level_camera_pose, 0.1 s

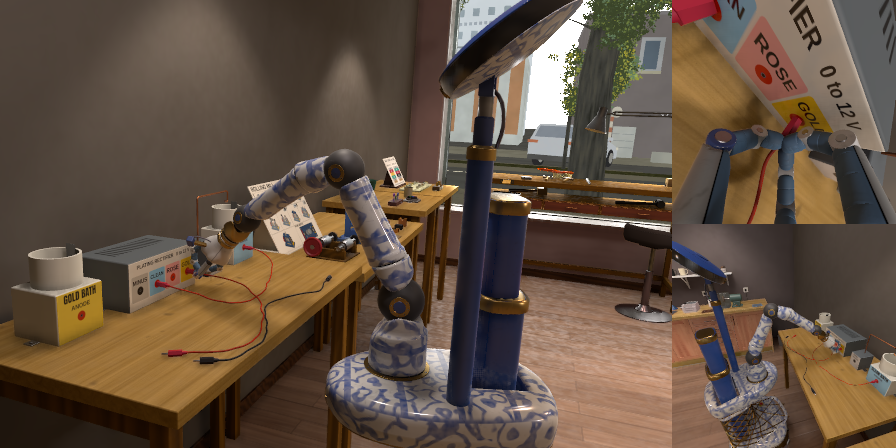R -381 462 1488, -63 71 32, 8 -35 93, 0, tips 0 -9 133, 4 3 129, -7 7 134. Base. Camera 1374, 1 20 98, 100 -4 0
R405615622437571532508465593000t500500500i500500500m500500500 B500500500

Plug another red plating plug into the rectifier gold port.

R405615622437571532508464593000t500513490i490494491m517488484
